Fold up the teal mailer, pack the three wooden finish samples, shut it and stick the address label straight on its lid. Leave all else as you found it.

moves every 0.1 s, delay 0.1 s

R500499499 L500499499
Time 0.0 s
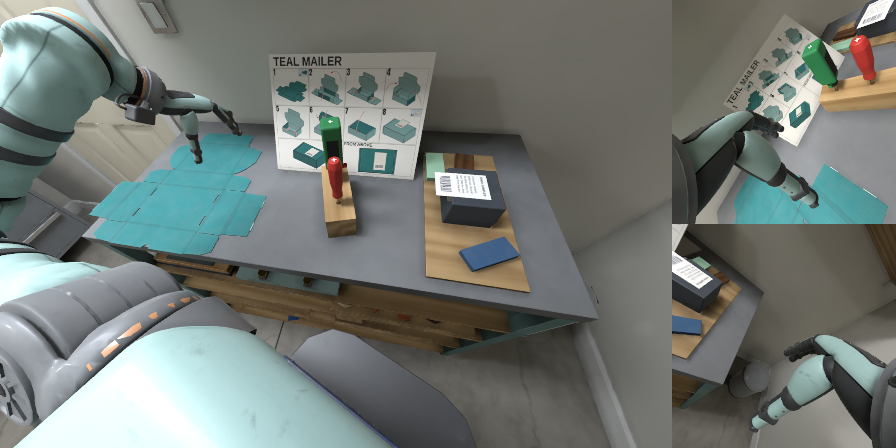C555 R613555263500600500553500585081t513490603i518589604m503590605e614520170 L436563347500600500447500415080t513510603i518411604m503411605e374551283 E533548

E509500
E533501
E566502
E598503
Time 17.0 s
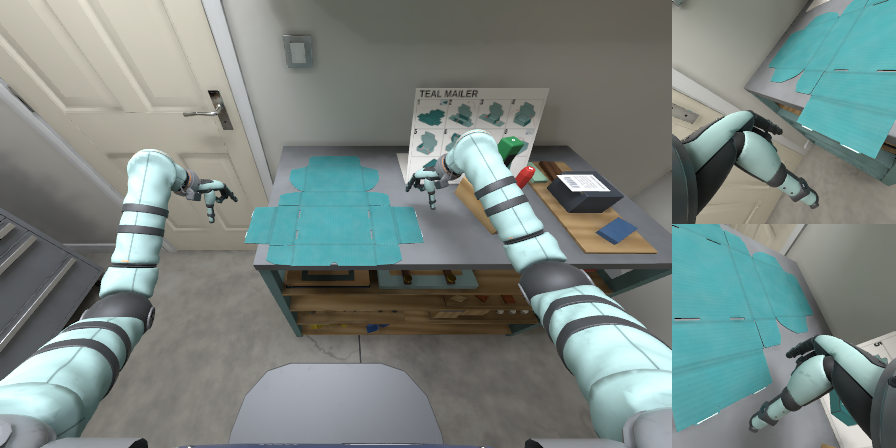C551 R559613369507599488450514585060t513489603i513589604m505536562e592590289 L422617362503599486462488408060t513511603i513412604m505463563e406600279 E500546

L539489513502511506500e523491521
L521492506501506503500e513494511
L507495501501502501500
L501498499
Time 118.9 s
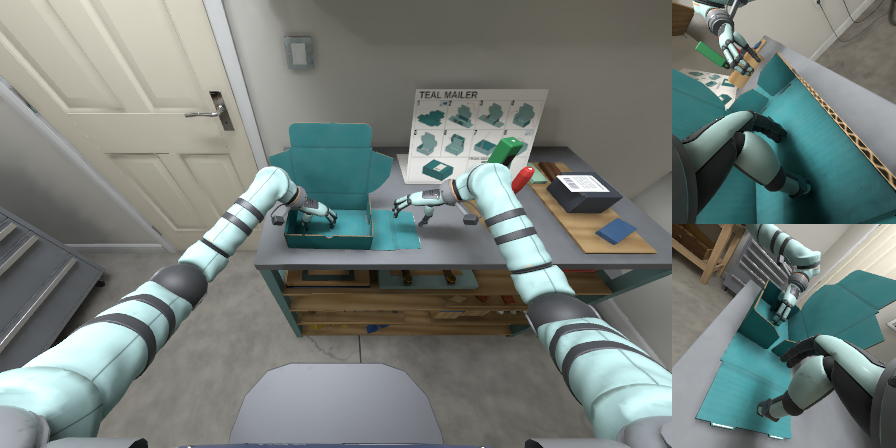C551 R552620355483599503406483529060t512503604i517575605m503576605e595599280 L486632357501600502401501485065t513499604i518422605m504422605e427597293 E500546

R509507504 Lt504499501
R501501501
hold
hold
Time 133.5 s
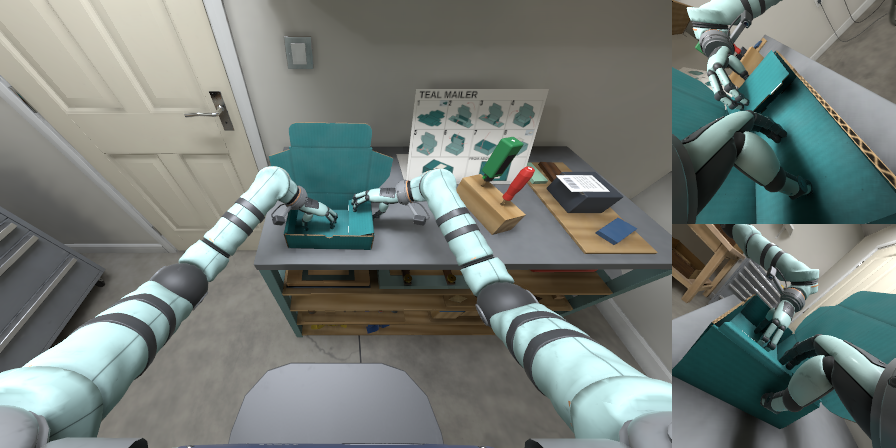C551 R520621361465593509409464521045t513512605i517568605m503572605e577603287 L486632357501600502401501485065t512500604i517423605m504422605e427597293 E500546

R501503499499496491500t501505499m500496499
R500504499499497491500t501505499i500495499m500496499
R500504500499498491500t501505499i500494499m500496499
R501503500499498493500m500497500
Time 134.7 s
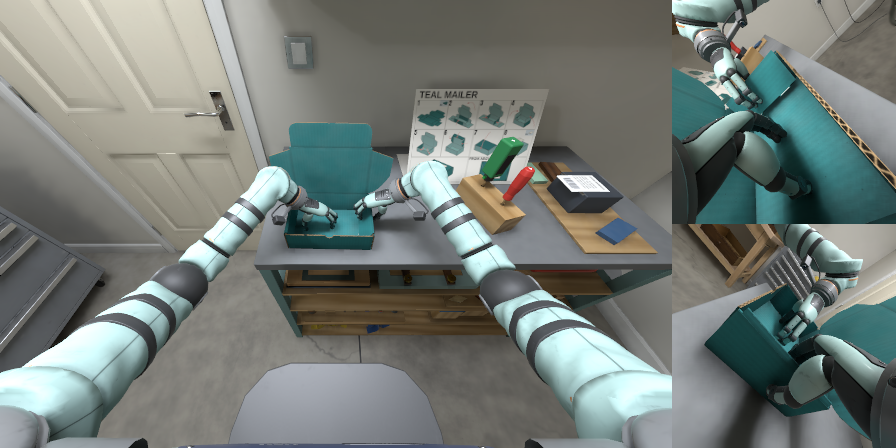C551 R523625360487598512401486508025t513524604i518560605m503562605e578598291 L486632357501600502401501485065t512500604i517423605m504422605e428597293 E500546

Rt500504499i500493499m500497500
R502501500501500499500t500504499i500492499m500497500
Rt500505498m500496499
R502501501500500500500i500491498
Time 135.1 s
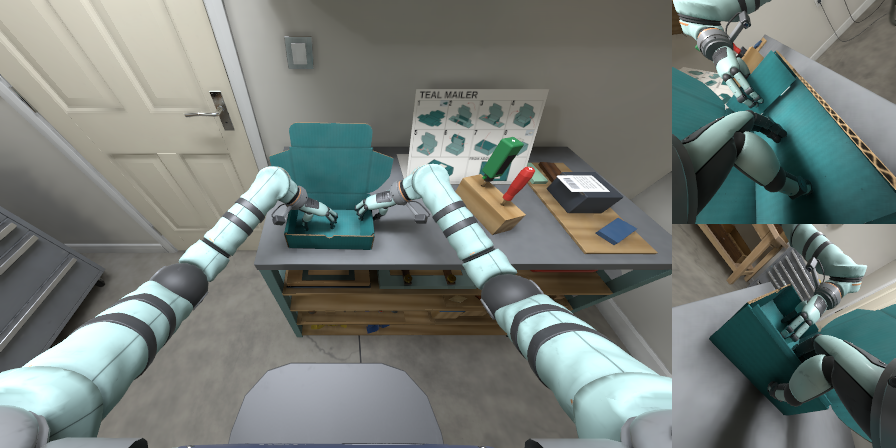C551 R524626360487598517401486506020t513527603i518560605m503561605e579599289 L486632357501600502401501485065t512500604i517423605m504422605e428597293 E500546

Rt501505499i500490498
Rt501505499m500496499
R501500501t501506498i500489497 L501500501500500500500
Rt501507498m500496499
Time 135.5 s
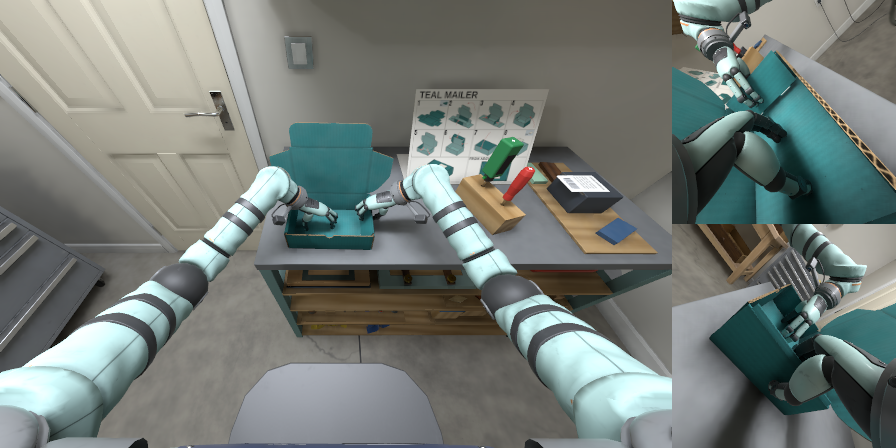C551 R524626360487598517401486506018t513528603i518559605m503560605e579599289 L486632357500600502401501485065t512500604i517422605m503422605e428597293 E500546

R501499500t501510497i499487497m500494499 L500500500
Rt500512496 L499500498t500500501
Rt501513496i499487497m500494499
Ri500486496
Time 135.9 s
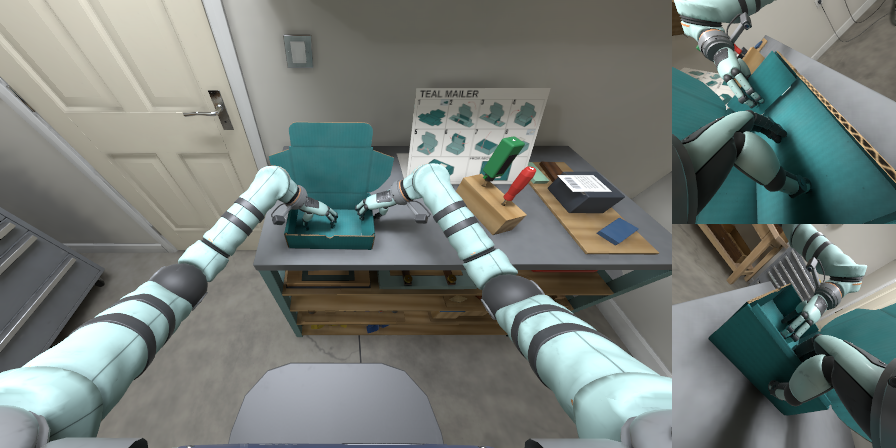C551 R524626360487598517401486506017t513528603i517557605m503558605e579599288 L487631356501600502401501485063t512498604i517423605m504422606e427597292 E500546

Rt501509497i500489497m501495498 L499503498
R501500498t500504499i500492498m501497499 L497508498498500501500
R501501497t500502500i500494499m500498500 L496511498t501499500i500501500
Rt501500500i500496499m500499499
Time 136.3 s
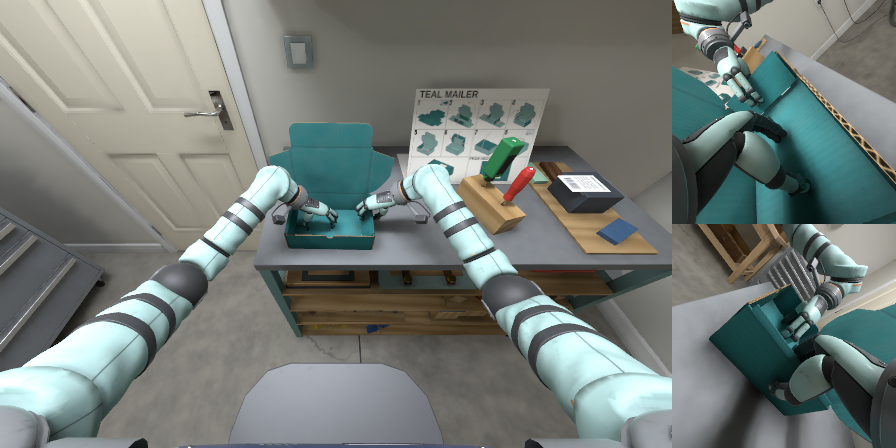C551 R524626360487598517401486506017t513528603i518557605m504558605e579599288 L486632356500600501401501485063t512498605i517423605m503422605e427597292 E500546

R501501499t501499500i500496499m500499499 L497511498499499501500m500501500
Rt501498500i500496499 Lt501501500
Rt501498501i500496500m500499500
R501501499501500500500 Li500499500
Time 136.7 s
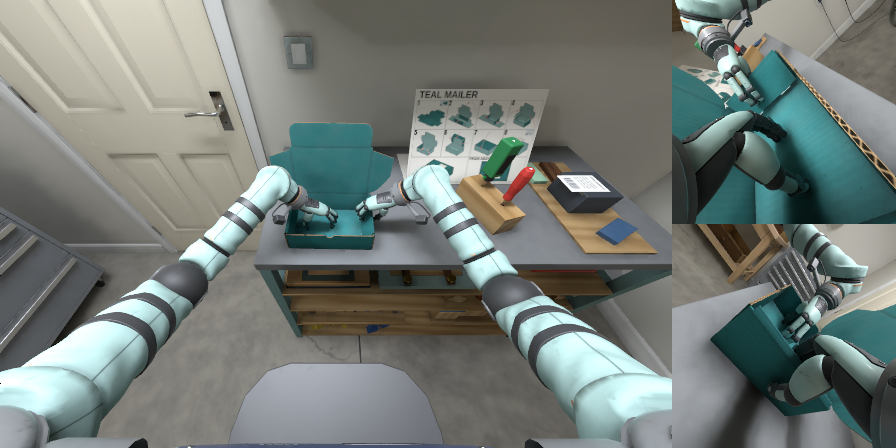C551 R524626360487598517401486506020t513526603i518558605m503559605e579600288 L486632356500600501401500484062t511497605i517423605m503421604e428597293 E500546

R502503499505501502500t500496501i500498500m500498500
R502505499509502503500i500498499m500497500
R502505499510502503500
R502504499i500496499m500496500
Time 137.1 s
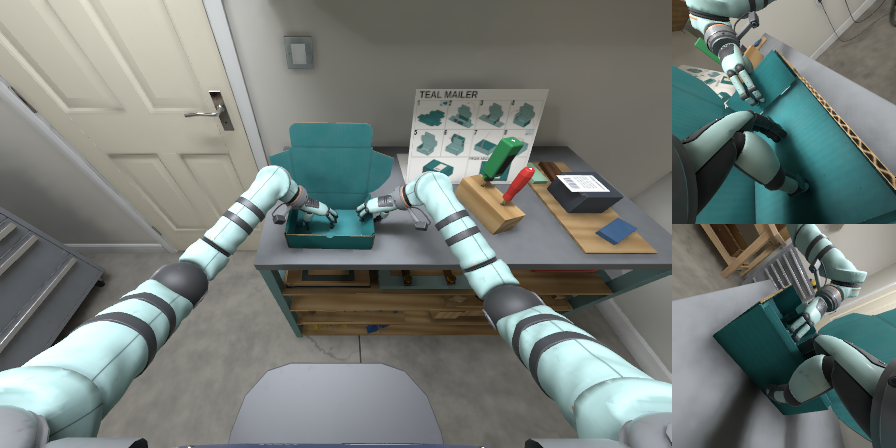C551 R524627360484595526402482506024t513523604i518560606m503560606e580603285 L486632357500600501401500484062t511497605i517423605m503421604e428597293 E500546

hold
Ri500495499m501495499
R500500501m501494499 L500500501500500500500
Ri500494499
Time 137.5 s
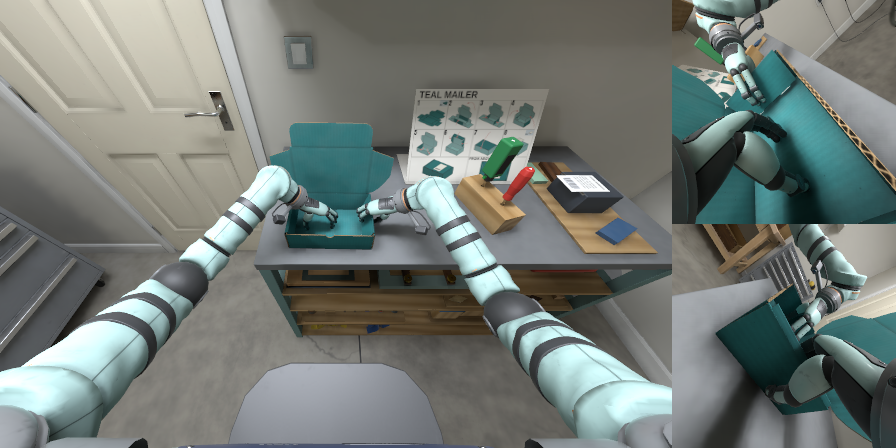C551 R524627360483594529402480506025t513522605i518559605m503559606e580605283 L486632357500600500401500484062t511497605i517423605m503420604e428596293 E500546

R501499500500500500500m500495498 L500500500
hold
Rm500497499
R502500499503501501500i500499500m500499500 L498503498
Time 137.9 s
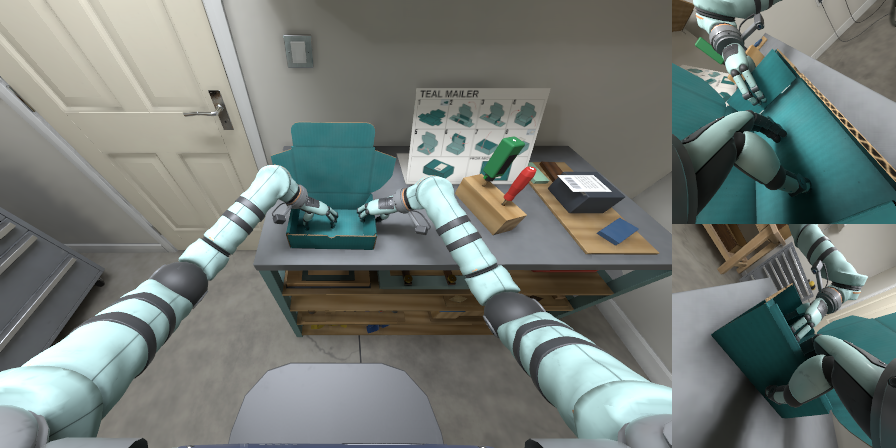C551 R524627359483594529402481506022t513522605i518556605m504556605e580605282 L487631356500600501401500484063t512498605i517422605m503421605e428596292 E500546

R504503499507502502500t501514496i500492498m500496499 L497508497
R504504499507502502500t503528489i499483494m500491496 L497511497
R502503499504501501500t504534483i499476490m500486495
R500500500t504529485i499477490m500486494
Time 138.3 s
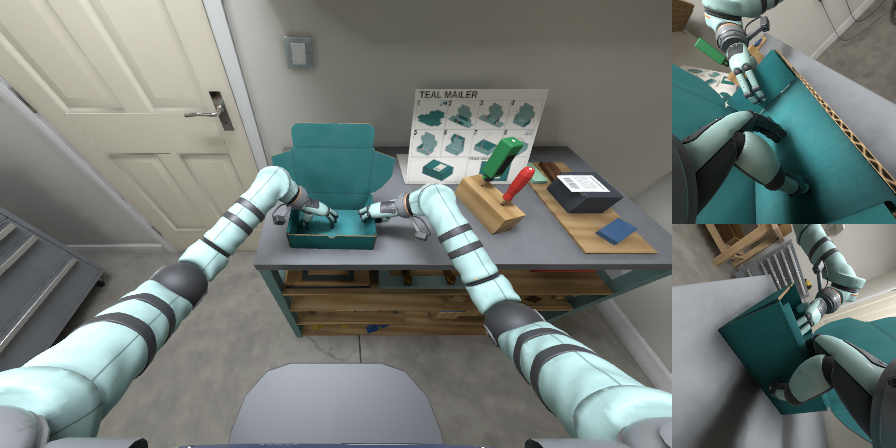C551 R525628360482591537403478506013t512529603i517554605m503556605e580608279 L486632357500600501401500484063t511498604i517422605m502421604e427597293 E500546

Rt505528486i500478490m501487494
Rm501488495
R498498500t504525488i497482492m500489496
R498501500t504522490i500484493m500491496
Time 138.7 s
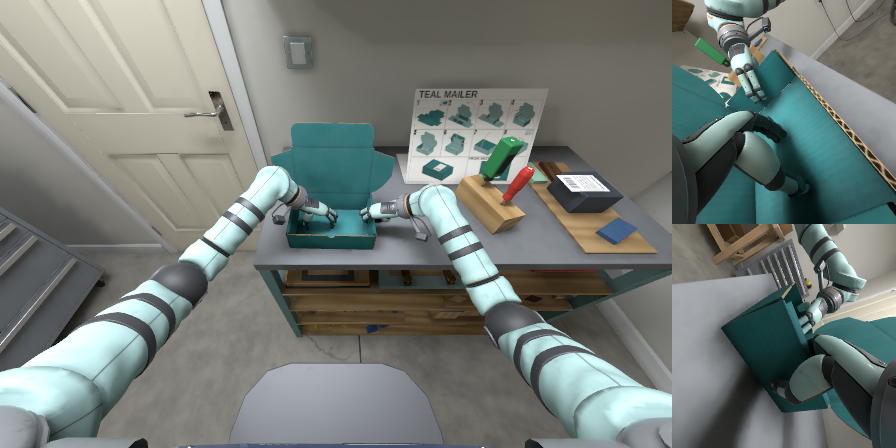C551 R525628360482591537403478506007t512531602i517551604m504552605e580608278 L486632357500600501401500484063t511498604i517423605m503421604e427597293 E500546

R498504501t504518492i502487495m500492496
R498508501t504514495i502490497m501494497
R498512500t503511496i499492497 L497511498499501500500
R498516500t502509497i499494498m500497499
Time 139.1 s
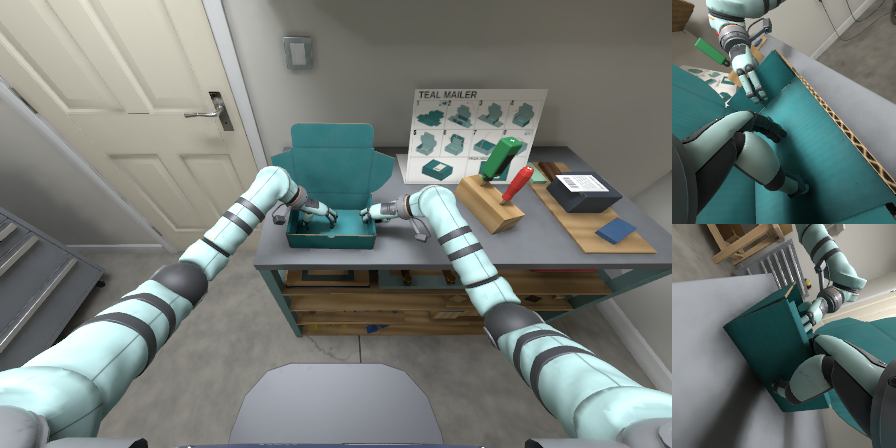C551 R525629360481591538403477506007t511532602i518550604m504552604e580608279 L486632357500600501401500484063t511498604i517423605m502421604e427597293 E500546

R498516501
R497516501t504510497i500495498
Ri500495498m500498499
Rt504511496
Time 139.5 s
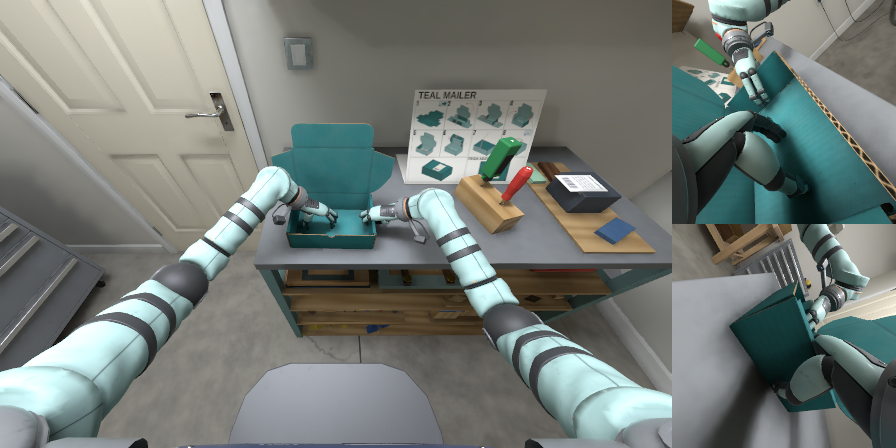C551 R525631361481591537403477507005t510531602i517548603m503551604e579609279 L486632357500600501401500484063t509498604i516422605m502421604e427597294 E500546

hold
hold
R499509502t502506498i500497499 L498507501t503501500m501500501
R500504502t500500501i500499500m500500501 L500504502t503503500i501498500m501499501
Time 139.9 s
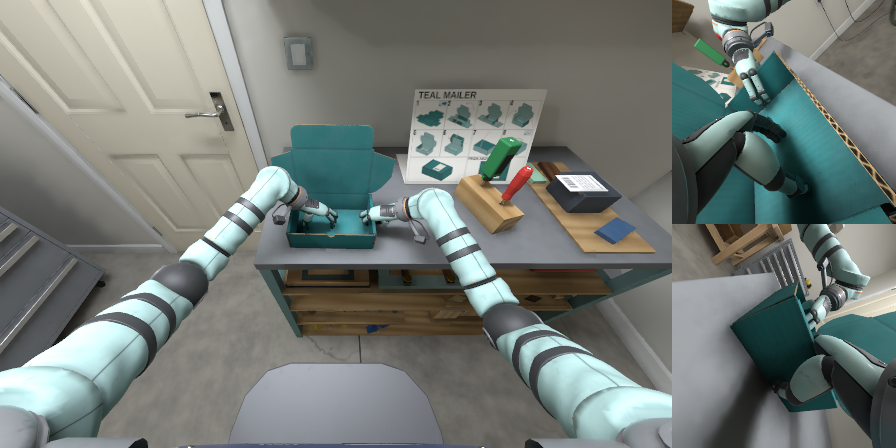C551 R525631360481591537403477507005t509532602i517548603m503550604e579608279 L486632357500600501401500484063t510498604i516422605m502421604e427597294 E500546

R501499502501499500500t500499500i500501500m500501500 L501501503499500500500t503504500i501497500m501497501
R502495502t500498500i500502500m500502500 L502497503t502505500i500496500
R502490502500499500500t500498500i500502500m500503500 L503491502i500498500m499496501
R502486500499499499500t500498500i500503500m500503500 L503485500m500497500
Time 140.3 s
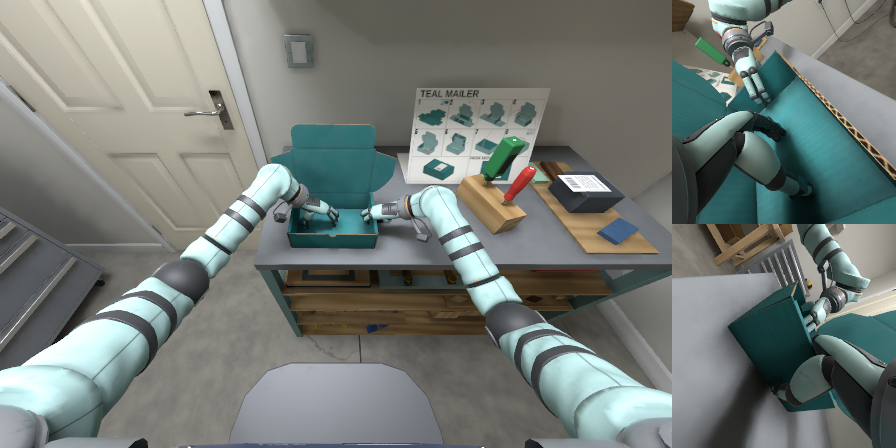C551 R526630359481591536403478506010t509529602i518550604m503552604e581608277 L487631357500600500401500485071t512502604i517419605m504419605e428596293 E500546

R501485498497499497500t501490501i500510501m500509500 L501480498m500499500
R499485498496499496500t502487502i500513502m500511501 L499476498
R499484499495499496500t502488501i500510501m500509501 L496474499
R499481500494499497500t502492501i500506501 L492474499
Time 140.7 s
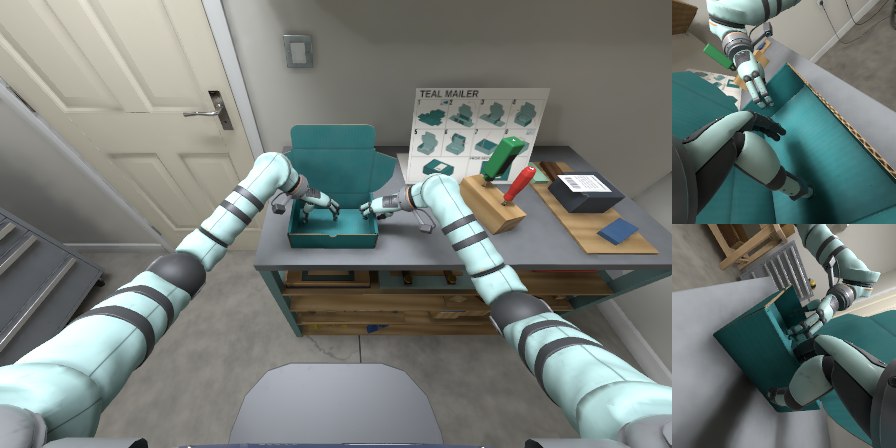C551 R526624359485594531402483505030t511519604i518562605m503562605e582604281 L487622357500600500401500485073t513503604i517419605m503418605e427593295 E500546

R499476500494499497500m500502500 L485472500
R499472500494499497500i500501500e500482517 L479470500
R499470500494499497500e499480518 L476470499
R499471500494499498500e500479517 L476472499
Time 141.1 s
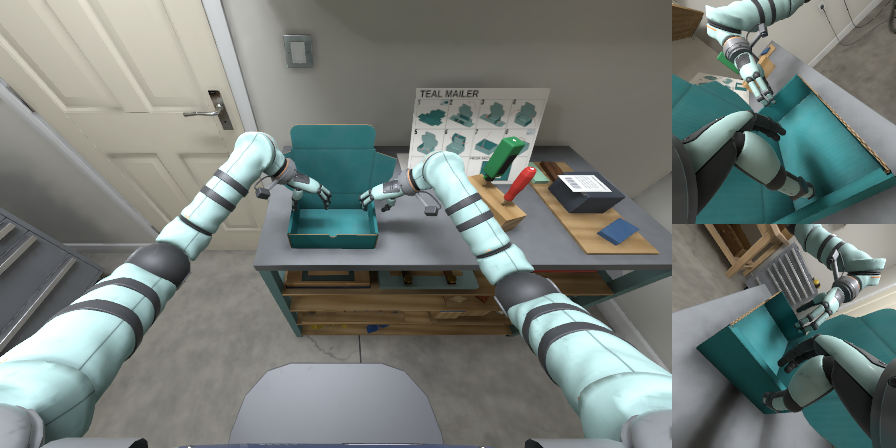C551 R526613359489597522401487505039t512513604i518565606m503565605e584597288 L480610357500600500401500484073t513503604i517419605m503418605e421588296 E500546

R500481499i500501500 L485482499
R500493499499500499500
hold
hold
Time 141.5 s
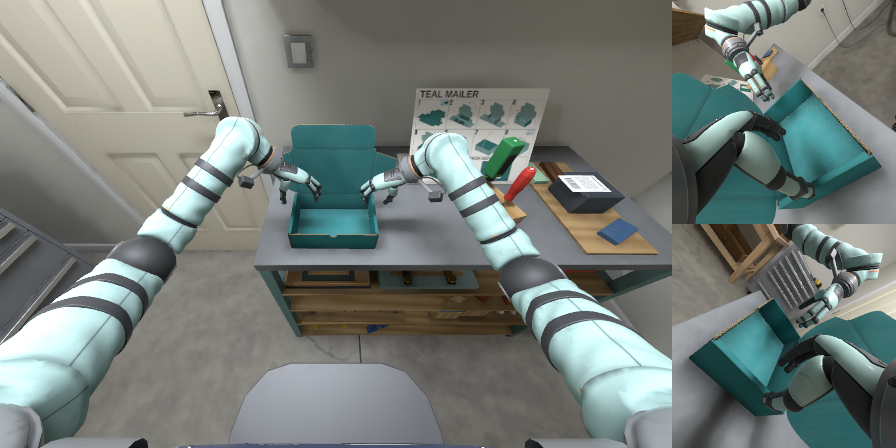C551 R526607359491598518401490506040t512513604i518566605m503565605e585591292 L475604357500600500401500484073t513503604i517419605m503418605e417584297 E500546

L500499499
hold
R500498498
R500498496 L499499499
hold
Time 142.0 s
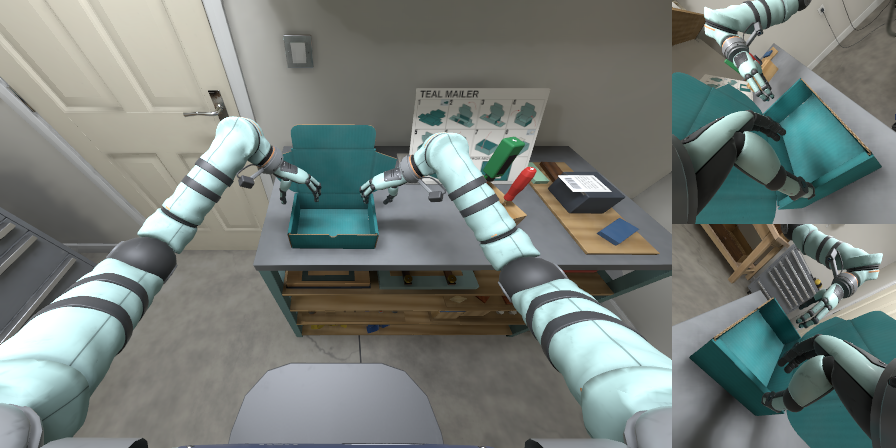C551 R526607359491598518401490505040t512513604i518566605m503565605e585591292 L475604357500600500401500485073t513503604i517419605m503418605e417584297 E500546

hold
R504498497500502501500 L496499497500499500500
R522496487498513502500 L475496491501492498500
R542493476497524503500 L454493484502485496500e461513472
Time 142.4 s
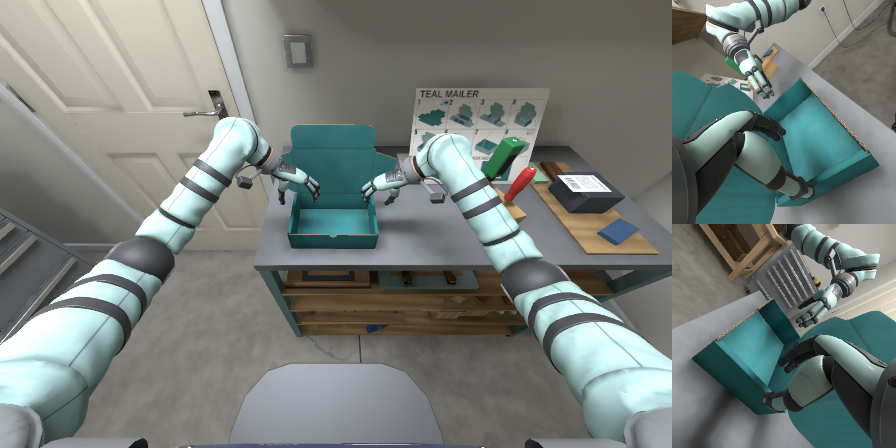C551 R528607358491598518401489510040t512513604i518566605m503565605e586592291 L473604356500600500402500482073t513503604i517419605m503418605e416584296 E500546

R550491469497528504500e542512458 L444492479502482496500e456514464
R551491468497529504500e539509456 L443492478502481496500e457510462
R552493470496530504500e536504455 L443493479502481496500e460506460
R552493472496530504500e533499455 L442494481501481496500e465503458
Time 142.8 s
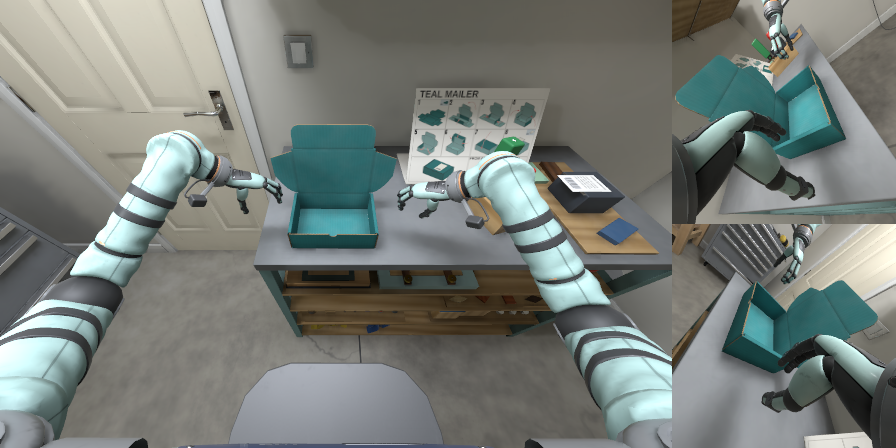C551 R550604346493598518415485550040t512513604i518566605m503565605e603596274 L449601349506600506410508456073t513503604i517419605m503418605e397589282 E500546

R552493472496530503500e529496454 L443494482501481496500e469502457
R552493471496530503500e525494454 L443493481502481496500e473501456
R552492471496530504500e522492454 L443493480502481497500e477500456
R549492473496528503500e517491458 L447493481501483497500e482500460
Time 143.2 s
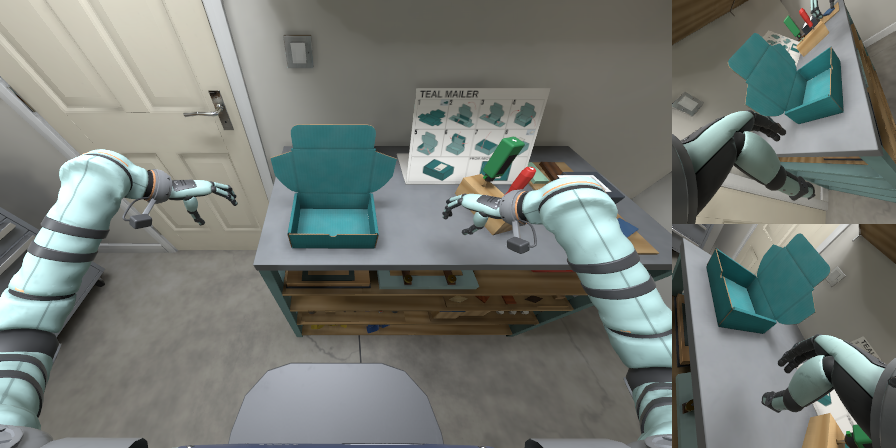C551 R573601333494599515447484583040t512513605i518566605m503565605e617595253 L425598341510599511427515433073t513503604i517419605m503418605e383591262 E500546

R530495483497517502500 L467495488501489498500
R511498494 L488498496
hold
hold
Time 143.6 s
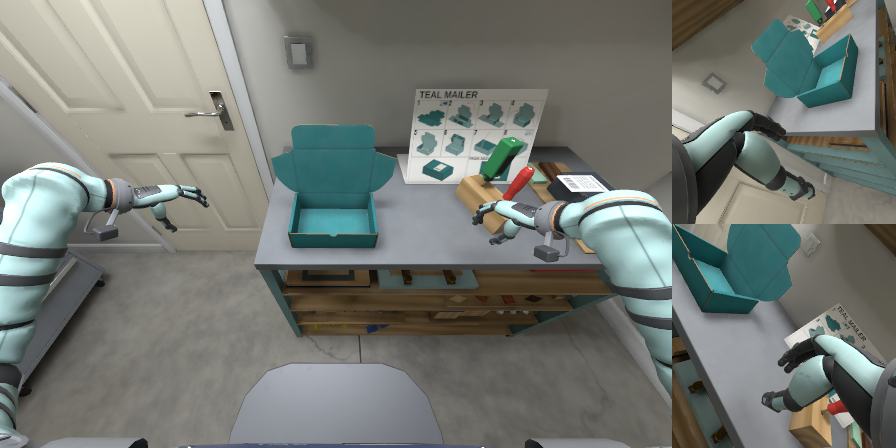C551 R584599328494599513466485593040t512513605i518566605m503565605e621593242 L413597337511598514437518424073t513503604i517419605m503418605e379591252 E500546

R500499499
hold
R500498497 L500498497
R501498498 L501498497
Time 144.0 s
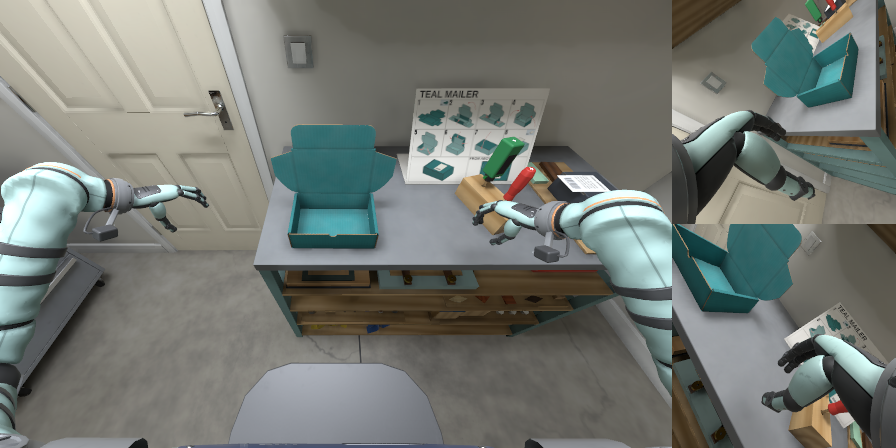C551 R583599328495599513466486593040t512513605i518566605m503565605e621593242 L413597337511598514437517424073t513503604i517419605m503418605e378591251 E500546

hold
hold
R500499499
hold
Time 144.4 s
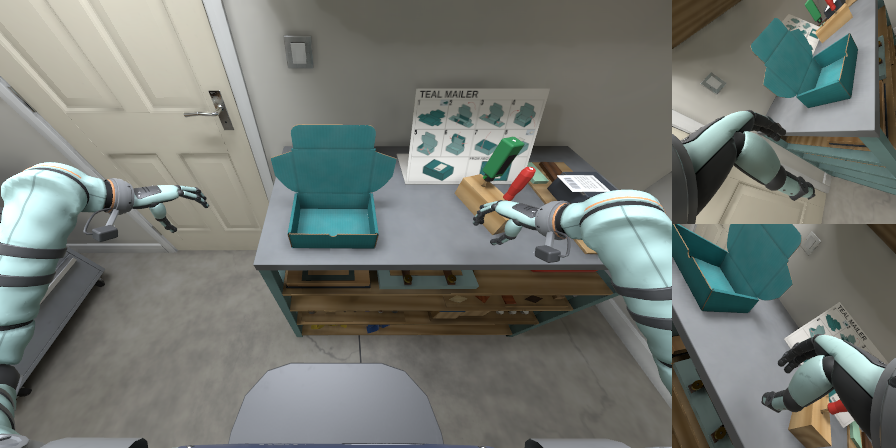C551 R584599328495599513466486593040t512513605i518566605m503565605e622593241 L413597337511598514437517424073t513503604i517419605m503418605e378591251 E500546

B500498500
B500491500
B500482500
L504497499 B500473500
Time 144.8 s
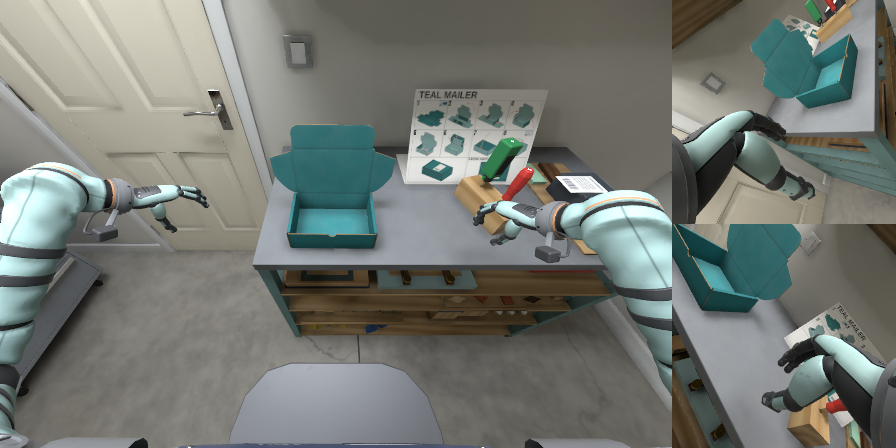C551 R584599328495599513465486593040t512513605i518566605m503565605e622593241 L414598337511598514437518424073t513503604i517419605m503418605e379591251 E500546

B500464500
B500455500
B500448499
B500442499
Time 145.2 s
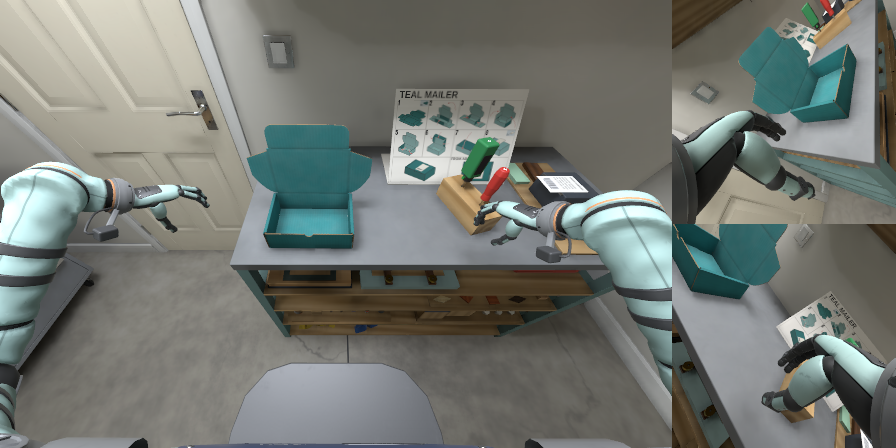C551 R584599328495599513466486593040t512513605i518566605m503565605e620593241 L414597337511598514437518424073t513503604i517419605m503418605e376591251 E500546

B500438500
B500435500
B501432499
B501431499
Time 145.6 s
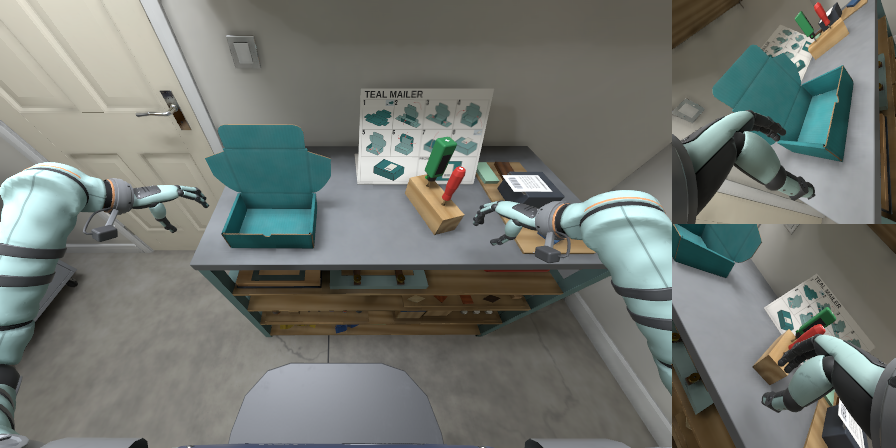C551 R584599328495599513466486593040t512513605i518566605m503565605e622593242 L413597337511598514437518424073t513503604i517419605m503418605e379591251 E500546

B500433500
B500436500
B500439499
B500443499
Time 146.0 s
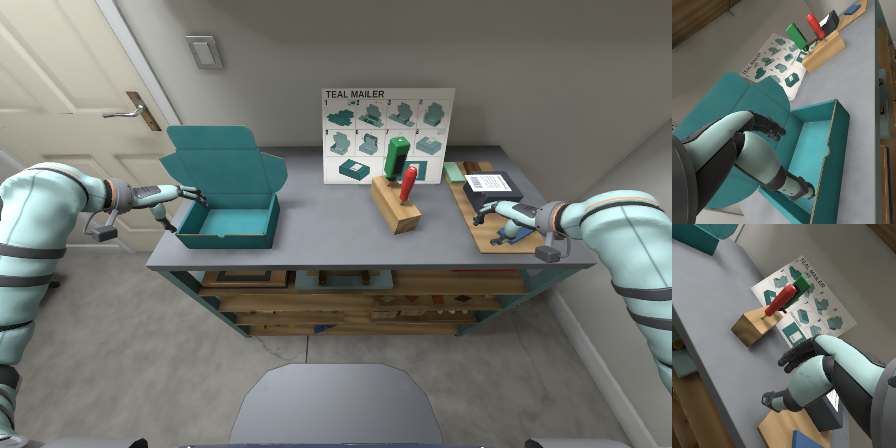C551 R583600328494599513466486593040t512513605i518566605m503565605e617593241 L413597337511598514437517424073t513503604i517419605m503418605e374591251 E500546

B500450500
B500457500
B500465500
B500474500
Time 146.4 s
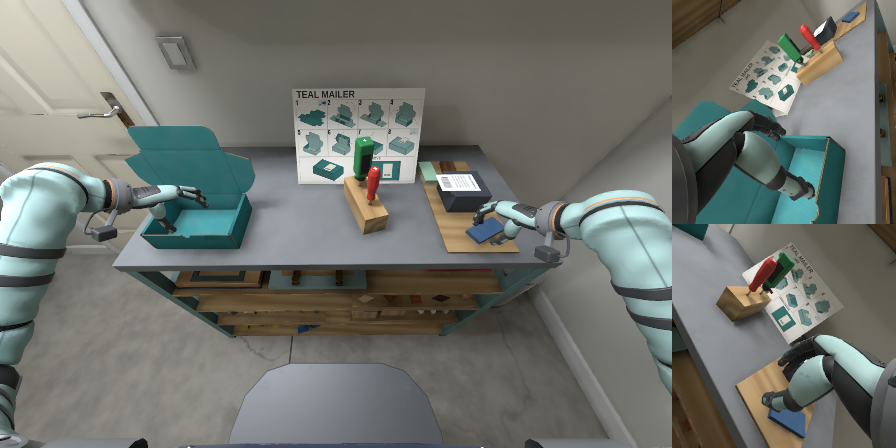C551 R583600328494599513466486593040t512513605i518566605m503565605e618593242 L413597337511599514437517424073t513503604i517419605m503418605e375591251 E500546

B500484500
B500493500
hold
hold
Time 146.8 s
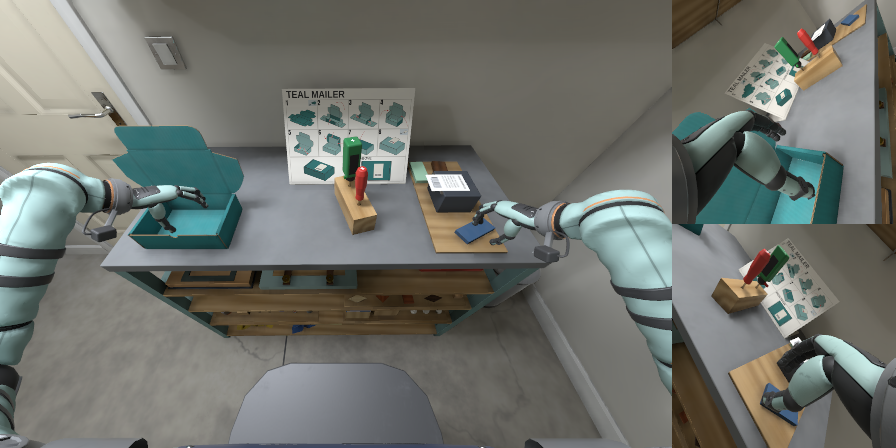C551 R583600328494599513466486593040t512513605i518566605m503565605e620593242 L412597337511598514437517424073t513503604i517419605m503418605e377591251 E500546

hold
hold
hold
R519501517496497503500t501495500i500505500m500505500
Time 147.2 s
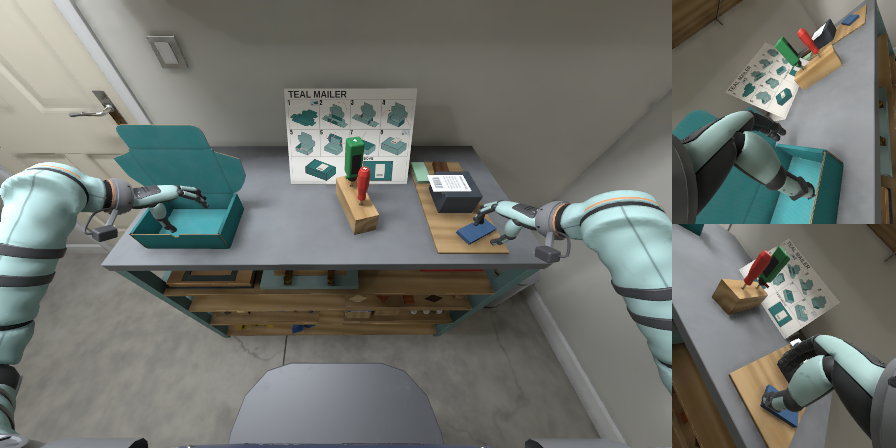C551 R584599328495599513466486593040t512513605i518566605m503565605e622593241 L413597337511598514437517424073t513503604i517419605m503418605e378591251 E500546

R536504536491495505500t501490500i500510500m500511500e502488531
R539510542490495506500t500488500i500511500m500512500e497489539
R536516541491495506500e492492540
R533523538492495505500e487494542
